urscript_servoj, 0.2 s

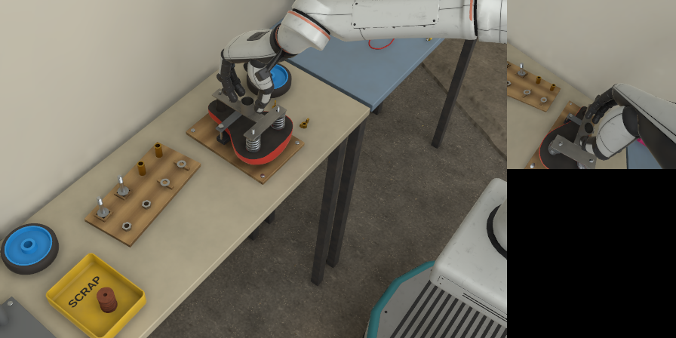R joints -19 10 97 -33 47 23, 668 182 141, -1 0 -100, 100 -7 -1, 40, tips 21 36 177, 34 96 178, 8 97 178, -15 59 84, -31 58 76. Torso joints 399. Base. Camera 54 965 1146, 38 -50 -78, -79 -61 0
servoj([-0.3387, 0.1776, 1.6997, -0.5784, 0.8155, 0.4072])
rq_move(180)
set_thumb([0.021, 0.036, 0.177])
set_index([0.034, 0.096, 0.178])
set_middle([0.008, 0.097, 0.178])
set_ring([-0.015, 0.059, 0.084])
set_little([-0.031, 0.058, 0.076])
set_torso([0.399])
set_base([0.000, 0.000, 0.0000])

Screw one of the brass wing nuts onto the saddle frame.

servoj([-0.3390, 0.1709, 1.6686, -0.5751, 0.8599, 0.3731])
set_index([0.034, 0.097, 0.178])
set_middle([0.009, 0.097, 0.178])
set_ring([-0.015, 0.058, 0.090])
set_little([-0.031, 0.056, 0.081])
set_base([0.000, 0.000, 0.0001])
